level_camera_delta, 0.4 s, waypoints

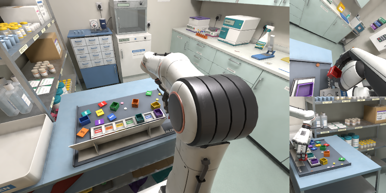R 155 502 483, -4 99 -16, 97 0 -23, 37, tips 21 38 176, 34 97 178, 9 97 177, -14 59 80, -31 59 73. Base. Camera 632, 0 64 77, 100 0 0

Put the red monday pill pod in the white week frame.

R465445495499494500485t500510498i499495499m500495498r500502499l501500500 B500500500
